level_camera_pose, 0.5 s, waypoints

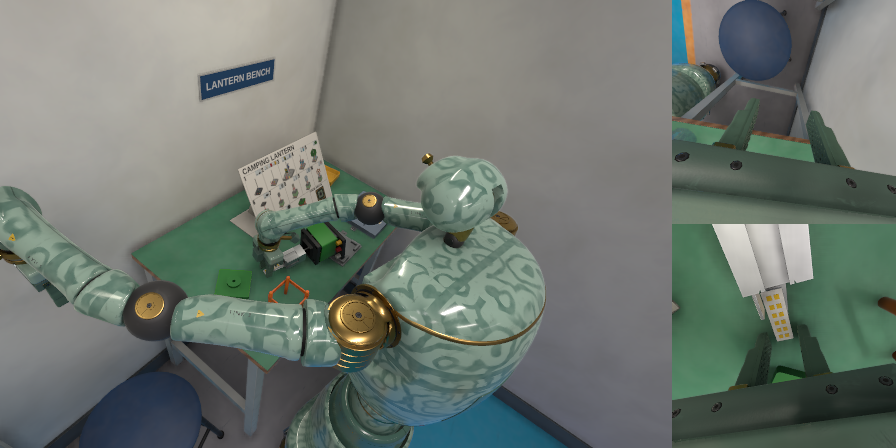R -50 907 709, 0 100 0, 60 0 -80, 31. L -443 668 402, 0 100 0, -81 0 58, 54. Base. Camera 923, 14 67 73, 98 -20 0
R488727427500600500560500420031 L389667351500600500419500558054 B500500500

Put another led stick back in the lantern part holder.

R488728427499600500560500420017
